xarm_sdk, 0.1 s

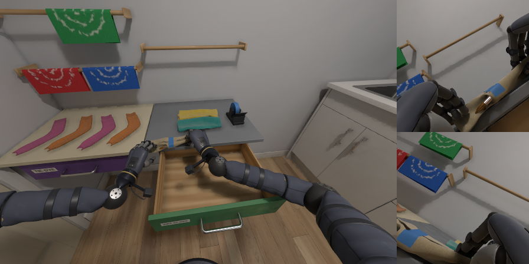R 610 51 831, 67 44 -59, 55 23 80, 3, tips 14 33 125, 21 50 126, 4 51 124, -13 47 121, -27 49 109. L 546 204 804, 79 -20 -58, -57 9 -82, 36, tips 15 -21 125, 21 -73 126, 4 -73 125, -13 -73 121, -27 -75 109. Base. Head 0 39. Camera 136 0 1257, 78 0 -63, 0 -100 0
right.set_servo_cartesian([610.0, 50.8, 830.8, 126.5, -4.9, 119.7])
right.set_gripper_position(24)
right.move_thumb(13.9, 32.8, 125.2)
right.move_index(20.8, 50.4, 125.6)
right.move_middle(4.0, 50.7, 124.2)
right.move_ring(-12.9, 47.2, 121.4)
right.move_little(-27.3, 49.2, 109.2)
left.set_servo_cartesian([545.6, 203.8, 803.7, -125.2, -2.2, -102.5])
left.set_gripper_position(322)
left.move_thumb(15.4, -21.3, 124.8)
left.move_index(20.8, -72.6, 125.5)
left.move_middle(3.6, -72.6, 124.9)
left.move_ring(-12.7, -73.1, 121.4)
left.move_little(-27.4, -75.2, 109.2)
base.move(0.0, 0.0, 0.0)
head.move(0.0, 39.0)

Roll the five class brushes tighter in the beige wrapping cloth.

right.set_servo_cartesian([610.0, 50.9, 830.9, 126.5, -4.9, 119.7])
right.set_gripper_position(0)
right.move_thumb(15.2, 41.9, 123.0)
right.move_index(20.3, 47.2, 123.9)
right.move_little(-27.2, 49.7, 109.1)
left.set_servo_cartesian([550.7, 202.9, 803.5, -125.2, -2.2, -102.5])
left.set_gripper_position(318)
left.move_thumb(15.5, -21.3, 124.8)
left.move_middle(3.6, -72.7, 124.9)
left.move_little(-27.4, -75.2, 109.1)
base.move(-0.1, 0.0, 0.0)
